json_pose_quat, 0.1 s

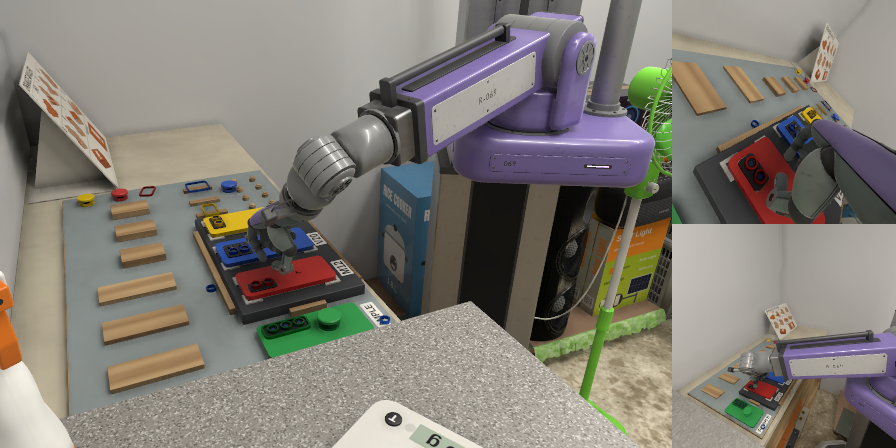R 337 -433 58, 0 -1 -100, -66 -75 0, 5, tips 17 30 104, 18 65 105, 7 35 82, -8 31 75, -18 32 65. Base. Camera 1094 -257 526, -89 -8 -45, -9 100 0
{"arm": {"position": [0.337, -0.433, 0.058], "rotation": [0.003, 0.937, -0.350, 0.002], "gripper": 0.005, "thumb": [0.017, 0.030, 0.104], "index": [0.018, 0.065, 0.105], "middle": [0.007, 0.035, 0.082], "ring": [-0.008, 0.031, 0.075], "little": [-0.018, 0.032, 0.065]}, "base": [0.000, 0.000, 0.000]}

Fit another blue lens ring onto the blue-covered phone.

{"arm": {"position": [0.366, -0.382, 0.057], "rotation": [-0.001, 0.919, -0.395, 0.000], "middle": [0.007, 0.036, 0.085], "ring": [-0.009, 0.031, 0.078], "little": [-0.018, 0.032, 0.071]}}
